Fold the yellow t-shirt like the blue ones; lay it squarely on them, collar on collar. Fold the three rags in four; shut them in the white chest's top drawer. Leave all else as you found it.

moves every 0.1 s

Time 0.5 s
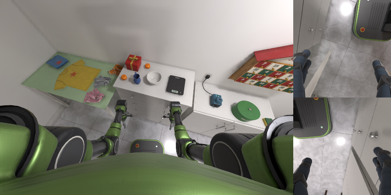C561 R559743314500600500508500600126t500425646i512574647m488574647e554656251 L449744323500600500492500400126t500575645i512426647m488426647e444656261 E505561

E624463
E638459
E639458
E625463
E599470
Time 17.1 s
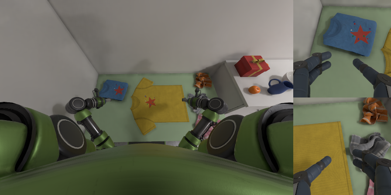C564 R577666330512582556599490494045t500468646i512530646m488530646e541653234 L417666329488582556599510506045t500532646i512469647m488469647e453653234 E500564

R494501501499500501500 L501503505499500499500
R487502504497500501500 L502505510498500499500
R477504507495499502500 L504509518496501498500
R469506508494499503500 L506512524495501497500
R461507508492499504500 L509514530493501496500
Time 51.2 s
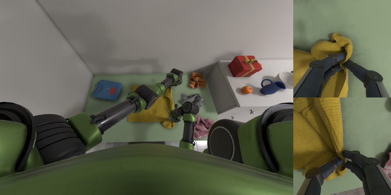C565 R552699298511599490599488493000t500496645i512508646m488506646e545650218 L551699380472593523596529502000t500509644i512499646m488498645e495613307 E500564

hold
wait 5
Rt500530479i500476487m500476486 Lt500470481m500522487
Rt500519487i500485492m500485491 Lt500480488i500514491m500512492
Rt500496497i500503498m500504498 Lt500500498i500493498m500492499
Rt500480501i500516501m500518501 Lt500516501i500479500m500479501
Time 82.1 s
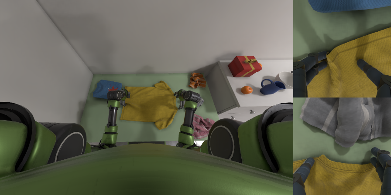C564 R566701340499600500527500404121t500431646i512568646m488568647e550655240 L452702342500600500543500590062t500540645i512462647m488461646e442655240 E500564

R500491499 L500492499
R500484499 L500485499
R500480499 L500481499m500501500
R500485499 L500485499t500507500i500492500m500492500
R500492499 Lt500514500i500485500m500484500
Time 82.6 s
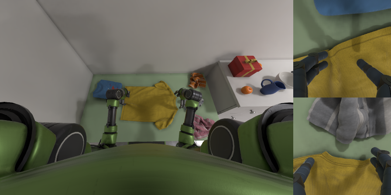C564 R566695340499600500527500404121t500431646i512568646m488568647e550655241 L452697341500600500543500590061t500540645i512462647m488463646e442655240 E500564

hold
hold
L500499499
R500498499t500504500i500495500m500496500 L499497499t500495500i500504500m500505500
R500492500500499499500t500512500i500487500m500488500 L499491500500501500500t500487500i500512500m500512500
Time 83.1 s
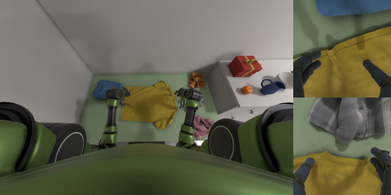C564 R566694340499600500527500404120t500431646i512568646m488568647e550655241 L452696341500600500543500590089t500553645i512448647m488447647e442655240 E500564

R500486501500498499500m500488500 L499484501t500487500m500512500
R499482504500497500500t500511500i500488500m500489500 L498480503500501500500t500488500i500512500m500512500
R499482507500496500500t500511500i500488500m500488500 L496481505500501500500t500488500i500512500m500512500
R498483512500495500500t500511500i500487500m500488500 L494483508500502500500t500489500i500512500m500512500
R498484517500495500500t500511500i500488500m500488500 L491485512t500496500i500503500m500503500
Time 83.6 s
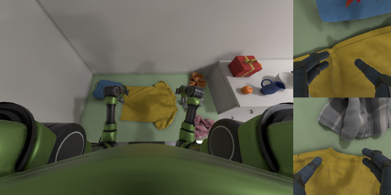C564 R566687343500600500531500405082t500450646i512548646m488549647e551655245 L450688343500600500545500589050t500534645i512466647m488466647e442655244 E500564

R498486523500495500500t500511500i500488500m500488500 L489486515500502500500t500485497i500511498m500511498
R498487526500495500500t500511500i500489500m500488500 L487487518t500498500i500503500m500502500
R497489531500495500500t500510500i500495500m500495500 L485489521500502501500t500486497i500512498m500512498
R497490533501495500500t500505500i500495500m500495500 L483490523t500504502i500500501m500500501
R497493534501495500500t500503499 L483492524500502500500t500504501
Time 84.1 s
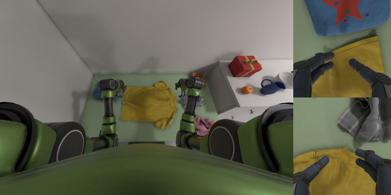C565 R565682355500600500539500408055t500464646i512535646m488536647e554655259 L444683352500600500548500588029t500522644i512476646m488476646e441655255 E500564

R497495532500496500500t500511497i500490498m500490498 L484495522i500496501
R497497526500497500500t500505499i500497499m500497499 L487497518
R498497519500497500500t500499500i500501500m500500501 L490498513
R499498510i500504501m500503501 L494498507501501501500
Rt500496501 L497499502
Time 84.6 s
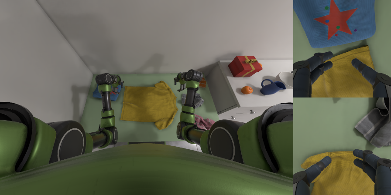C565 R564681366500600500544500410048t500467645i512532646m488532647e556653270 L439682359500600500549500587039t500529645i512472647m488473647e440654263 E500564

hold
L500499499500500500500
hold
R499500500 L500500499
R496500502 L501500497
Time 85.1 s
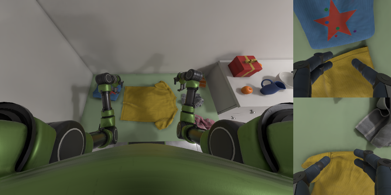C565 R564681366500600500544500410050t500466645i512533646m488533647e556653270 L439682360500600500549500587039t500529645i512472647m488473647e440654263 E500564

R492500505 L502500493500499500500
R487500510 L504500489
R483500514 L506502486500498500500
R478501517 L507505483500498500500
R476502519 L508507481500497500500
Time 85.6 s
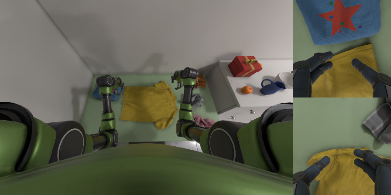C565 R559681371500600500544500410050t500466645i512533646m488533647e555652274 L440682356500600500548500588039t500529645i512472647m488473647e441655258 E500564

R475504519 L509509480500497499500
R476504520501501500500 L509510481500497499500
R478505518 L509512482
R479505518 L509514483500498500500
R480506517 L510515484500497500500
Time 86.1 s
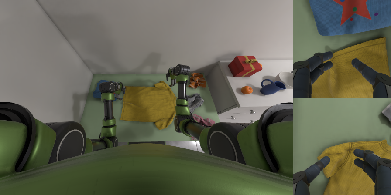C565 R547684380500600500543500410050t500466645i512533646m488533647e553650281 L445688347500600500544500590039t500529645i512472647m488473647e442655248 E500564

R482506517 L510516484500497500500
R483507517 L510517484500497500500
R484508516 L509518485500497500500
R487509514 L509520487500497500500
R489509511 L508519490500497500500
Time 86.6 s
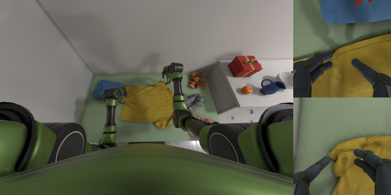C565 R540687388500600500543500410050t500466645i512533646m488533647e551647287 L449696341500600500540500592039t500529645i512472647m488473647e442655240 E500564

R493507508 L507517492
R495505505 L504512494
R497502503 L503507496
hold
hold
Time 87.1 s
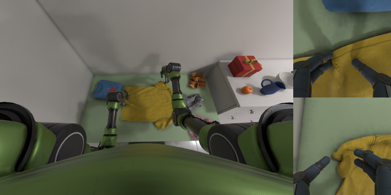C565 R537690391500600500543500410050t500466645i512533646m488533647e550646289 L451701339500600500538500592039t500529645i512472647m488473647e442654237 E500564

L500500499
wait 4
L500500499
hold
L500501499
hold
hold
Li500499500
hold
hold
Lt500508500i500490500m500491500
Lt500516500i500479499m500483500
Li500477499m500485500
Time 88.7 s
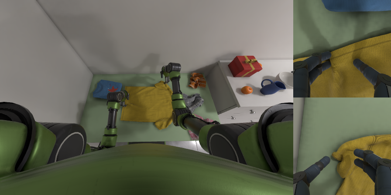C565 R537690391500600500543500410050t500466645i512533646m488533647e550646289 L451702339500600500538500592053t500535645i512465646m488466647e442654237 E500564

Li500481499
L500500500i500495500
Li500504501
L500500500
L500501499i500505501m500499500
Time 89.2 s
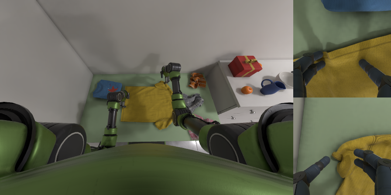C565 R537690391500600500543500410050t500466645i512533646m488533647e550646289 L451702339500600500538500592072t500545645i512453647m488457647e442654237 E500564

Li500503500
Lm500499500
L500501499
hold
Lm500498500
Lt500501500
L500500499
hold
Li500501500
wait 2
L500495499
L500491499t500501501
L500486500
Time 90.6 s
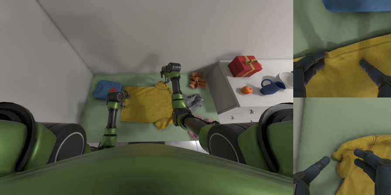C565 R537690391500600500543500410050t500466645i512533646m488533647e550646289 L451701339500600500538500592073t500546645i512456647m488455647e442654237 E500564

L500485500t500499500m500501500
L500488500500499500500
L500494499
hold
hold
hold
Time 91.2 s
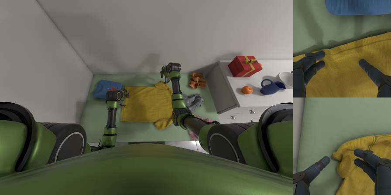C565 R537690391500600500543500410050t500466645i512533646m488533647e550646289 L451697339500600500537500593071t500545645i512456647m488456647e442655237 E500564

L500495506t500496500i500504500m500504500
L500491513t500488500i500512500m500512500
L500489523t500488500i500512500m500512500
L500490530t500488500i500512500m500512500
L500492535t500488500i500512500m500512500
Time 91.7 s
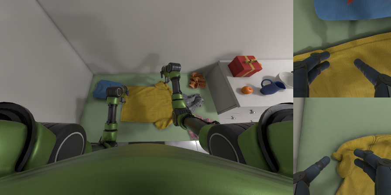C565 R537690391500600500543500410050t500466645i512533646m488533647e550646289 L451694346500600499537500593048t500533646i512468647m488467647e442655245 E500564

L500494537t500498500i500501500m500501500
L500496536501499500500t500490497i500507498m500508498
L500497534t500496500i500503500m500503500
L500498532501499500500i500505500m500505500
L500500531500499500500i500503501m500503501
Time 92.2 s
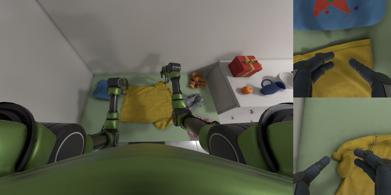C565 R537690391500600500543500410050t500466645i512533646m488533647e550646289 L451692362500600500536500593030t500523645i512476646m488476646e442654261 E500564

L500501530500498500500t500492498i500506499m500506499
L500502529t500480492i500515495m500515495
L500503527501498500500t500501500i500501500m500501500
L500504524
L500504519m500493503
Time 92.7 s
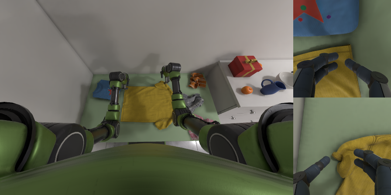C565 R537690390500600500543500410050t500466645i512533646m488533647e550646289 L451694374500600499534500594013t500514643i512484645m488484645e443652273 E500564

L500502513
L500501507
hold
hold
hold
R501505496 L501502495
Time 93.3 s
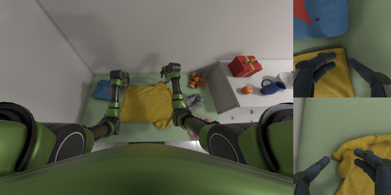C565 R537690390500600500543500410050t500466645i512533646m488533647e550646289 L451695379500600500534500594026t500523645i512479646m488479647e443651276 E500564

R502510492 L502505491
R502513491 L502508490
R501513492 L501509492
R501514495 L500508495
R500516497 L500509497
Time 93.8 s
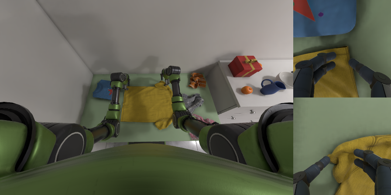C565 R538695388500600500543500410050t500466645i512533646m488533647e550648286 L451698376500600500534500594026t500523645i512479646m488479647e443652273 E500564

R500516499 L500509498
R500515498 L500508498
R500510499 L500505498
hold
hold
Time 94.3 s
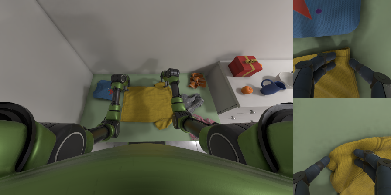C565 R538701387500600500543500410050t500466645i512533646m488533647e550648285 L451701375500600500534500594026t500523645i512479646m488479647e443652273 E500564

R500499499
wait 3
R500500499 L500500500
R500501499 L500502500
R500502499 L500503499
R500503499 L500503499
L500503499
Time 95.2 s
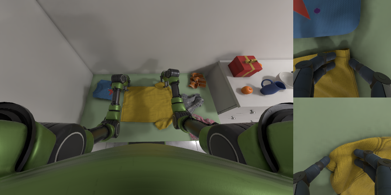C565 R538702388500600500543500410050t500466645i512533646m488533647e550648285 L451702376500600500534500594026t500523645i512479646m488479647e443652273 E500564

L500503499
R500502499 Li500499501
Rm500501500 Lm500499500
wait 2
R500502499i500501501
Li500498500
Li500498501
Rm500501501
hold
Ri500502501m500502501
hold
R500503499
Lm500499501
Rt500504500i500496500m500496500 Lt500497501i500503501m500503501
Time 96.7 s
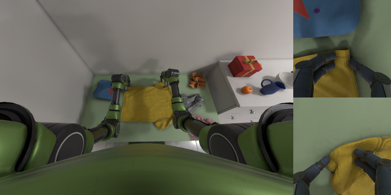C564 R538702388500600500543500410051t500466645i512533647m488533647e550648286 L451702376500600500534500594027t500523645i512479646m488478646e443652274 E500564

R500502499t500505500i500495500m500495500 Lt500496500i500504500m500504500
Rt500505500 Lt500495500i500505500m500505500
Rt500505500i500495500m500495500 Lt500495500i500505500m500505500
R500502499t500505500i500495500m500495500 Lt500495500i500504500m500505500
Rt500505500i500495500m500495500 Lt500495500i500504500m500504500
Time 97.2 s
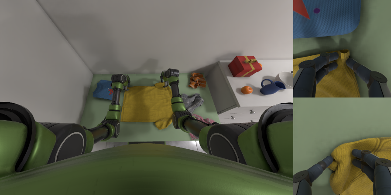C564 R538702388500600500543500410039t500473645i512528647m488528647e550648286 L451702376500600500534500594015t500516646i512485646m488484646e443652274 E500564

Rt500505500i500495500m500495500 Lt500495500i500504500m500504500
Rt500505500i500495500m500495500 Lt500495500m500504501
Rt500505500i500495500m500495500 Lt500495500i500503501m500504501
Rt500505500i500495500m500495500 Lt500495500i500503501m500504500
Rt500505500i500495500m500496500 Lt500495500i500504501m500505500
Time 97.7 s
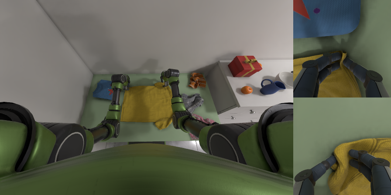C564 R538702388500600500543500410026t500479645i512522646m488522646e550648286 L451702376500600500534500594004t500510646i512489646m488489647e443652273 E500564

R500503499t500505500i500496500m500496500 Lt500494500i500505500m500505500
Rt500505500i500496500m500496500 Lt500494500i500505500m500505500
R500502499t500505500i500496501m500496501 Lt500494499i500505500m500506500
Rt500505500 Lt500498499i500506500
Rt500505500i500496501m500496501 Lt500493497i500504498m500504498
